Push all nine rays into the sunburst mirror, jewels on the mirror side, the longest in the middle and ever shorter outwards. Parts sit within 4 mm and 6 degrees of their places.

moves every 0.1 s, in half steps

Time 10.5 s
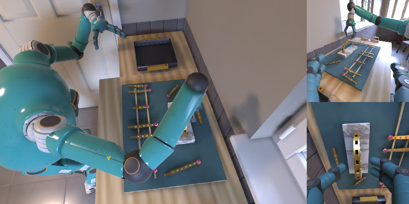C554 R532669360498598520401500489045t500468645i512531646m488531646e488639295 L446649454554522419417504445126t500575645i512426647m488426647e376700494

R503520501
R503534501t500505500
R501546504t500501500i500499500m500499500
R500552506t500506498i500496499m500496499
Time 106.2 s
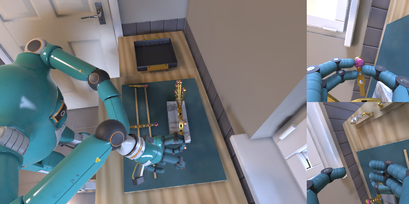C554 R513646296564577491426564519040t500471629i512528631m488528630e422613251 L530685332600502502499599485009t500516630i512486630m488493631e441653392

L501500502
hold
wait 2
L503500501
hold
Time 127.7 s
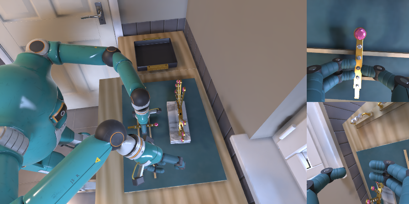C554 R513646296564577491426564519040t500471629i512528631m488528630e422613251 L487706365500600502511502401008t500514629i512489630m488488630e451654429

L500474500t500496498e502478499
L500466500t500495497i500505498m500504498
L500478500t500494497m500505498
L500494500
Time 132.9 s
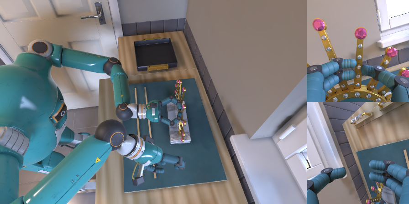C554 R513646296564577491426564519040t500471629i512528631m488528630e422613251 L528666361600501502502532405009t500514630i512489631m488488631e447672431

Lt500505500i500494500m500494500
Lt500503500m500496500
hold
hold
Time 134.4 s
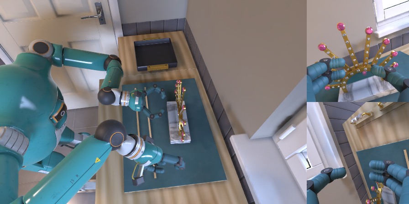C554 R513646296564577492426564519040t500471629i512528631m488528630e422613251 L509663369597522497489535407044t500532631i512470631m488470631e446675440

L452486562511512541500t500500499e499474556
L459488564510512539500t500500499e496474555
L462488565510512539500
L466490565511514541500
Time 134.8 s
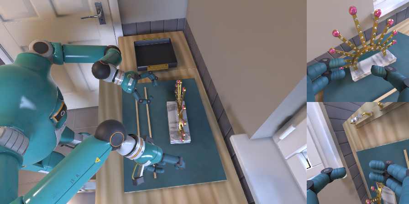C554 R513646296564577492426564519040t500471629i512528631m488528630e421613251 L500660383586551490469536412045t500532630i512469631m488470631e445669452

L470490564508516540500e492472548
L474492558507514538500e492462548
L479494548508514533500e491454546
L485494535505512526500e491454539
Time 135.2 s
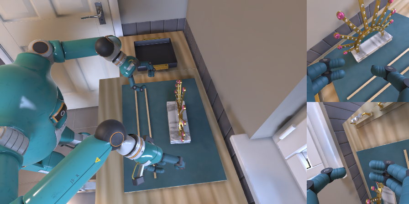C554 R513646296564577492426564519040t500471629i512528631m488528630e421613251 L494659395568572485450530419045t500532630i512469631m488470631e443662462

L490496525503508520500e491460533
L494498513500504513500e495476517
hold
L500500500500500500500
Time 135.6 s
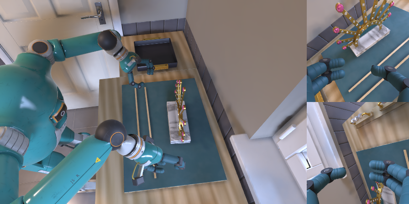C554 R513646296564577491426564519040t500471629i512528631m488528630e422613251 L493659397562577483446526420045t500532630i512469631m488470631e442656467

hold
hold
hold
hold
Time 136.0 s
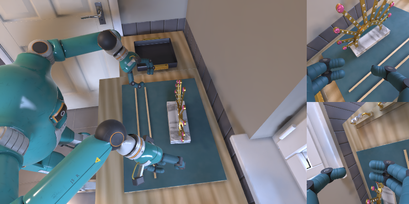C554 R513646296564577491426564519040t500471629i512528631m488528630e422613251 L493659397562576483446526420045t500532630i512469631m488470631e442656467

hold
hold
hold
hold
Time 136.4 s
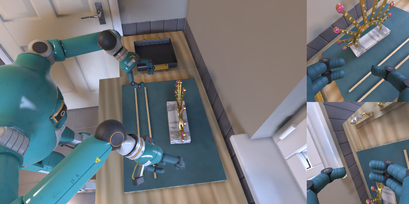C554 R513646296564577491426564519040t500471629i512528631m488528630e422613251 L493659397562576483446526420045t500532630i512469631m488470631e442656467

done
